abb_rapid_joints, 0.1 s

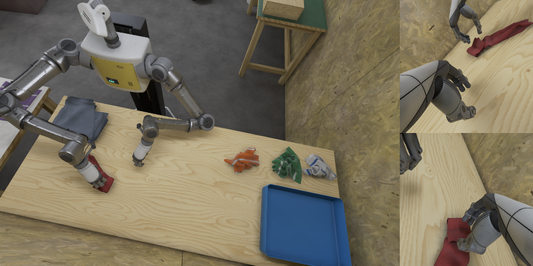R joints 85 40 -94 107 60 -47 49, 634 13 88, -6 -12 -99, 67 73 -12, 40, tips 14 23 134, 25 79 135, 7 79 135, -11 79 132. L joints 20 50 -37 143 30 -86 45, 485 198 75, 0 0 -100, -93 38 0, 43, tips 14 -21 134, 25 -80 135, 6 -81 135, -11 -81 131. Torso joints 691. Base. Camera 766 507 1150, -43 -1 -90, -17 98 8
T_ROB_R: MoveAbsJ [85.4,40.2,-94.1,106.5,60.4,-47.4,49.3], vmax, fine, tool0;
T_ROB_R: g_MoveTo 39.8;
T_ROB_R: Set_thumb [14.0,22.8,134.1];
T_ROB_R: Set_index [24.6,78.6,135.2];
T_ROB_R: Set_middle [6.6,78.9,135.1];
T_ROB_R: Set_ring [-11.1,79.1,131.5];
T_ROB_L: MoveAbsJ [19.6,50.4,-36.7,143.4,29.7,-85.8,45.3], vmax, fine, tool0;
T_ROB_L: g_MoveTo 43.2;
T_ROB_L: Set_thumb [13.8,-21.2,133.6];
T_ROB_L: Set_index [25.2,-80.4,135.3];
T_ROB_L: Set_middle [6.4,-80.7,135.1];
T_ROB_L: Set_ring [-11.3,-81.2,131.4];
Set_torso [690.8];
Set_base [0.0,0.0,0.0];

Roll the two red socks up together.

T_ROB_R: MoveAbsJ [87.4,36.9,-95.2,100.7,69.9,-43.8,35.0], vmax, fine, tool0;
T_ROB_R: g_MoveTo 40.2;
T_ROB_R: Set_thumb [13.8,22.5,134.1];
T_ROB_R: Set_index [24.7,78.4,134.6];
T_ROB_R: Set_middle [6.5,79.0,135.0];
T_ROB_R: Set_ring [-11.1,79.0,131.5];
T_ROB_L: MoveAbsJ [19.5,50.5,-36.7,143.4,29.8,-85.7,45.3], vmax, fine, tool0;
T_ROB_L: Set_thumb [13.9,-21.0,133.7];
T_ROB_L: Set_middle [6.4,-80.3,135.0];
T_ROB_L: Set_ring [-11.3,-81.3,131.4];
